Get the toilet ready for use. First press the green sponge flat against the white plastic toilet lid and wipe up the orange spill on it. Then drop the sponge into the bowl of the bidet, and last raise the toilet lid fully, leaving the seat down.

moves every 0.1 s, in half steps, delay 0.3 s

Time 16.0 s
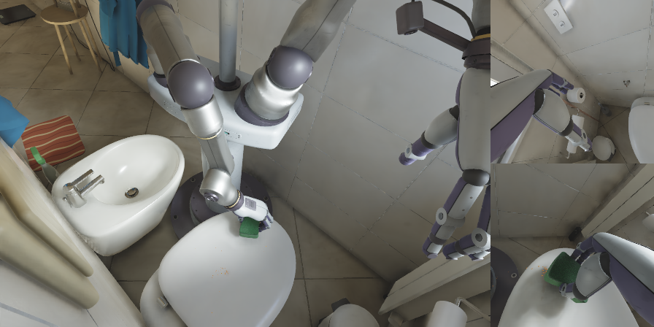C551 R519723368500600500600500497047t517518637i525582638m506582638r486578634 L556571295501600501505499600106t517512636i528385637m506384638r482384634

R458512511
R446504500r500499500
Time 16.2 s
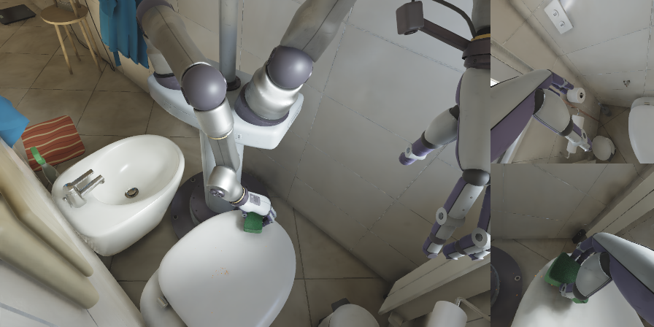C551 R521727372500600500600500499047t517518637i525582638m505582638r486578634 L556571295501600501505499600106t517512636i528385637m506384638r482384634

R442504479502504500500
R445502457502506500500r500499500
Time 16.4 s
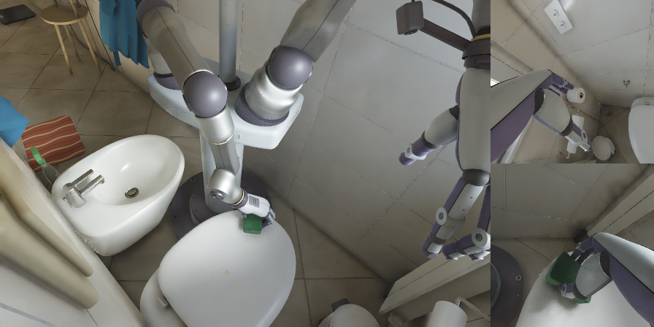C551 R519730373500600500600500499047t517519637i525582638m506582638r486578634 L556571295501600501505499600106t517512636i528385637m506384638r482384634

R448502444500506502500r500499500
R451502438500506502500
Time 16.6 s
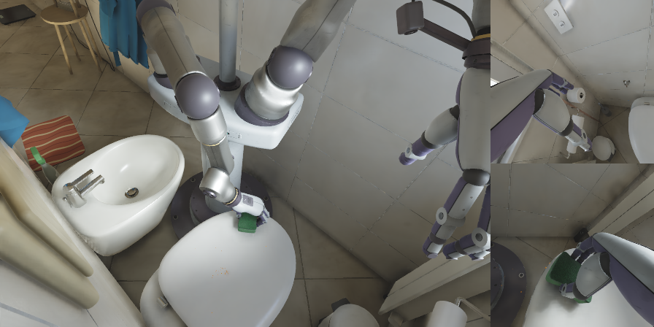C551 R514731373500600500600500499047t517519637i525582639m506582638r486578634 L556571295501600501505499600106t517512636i528385637m506384638r482384634

R451502436500508500500
R449500436500508500500
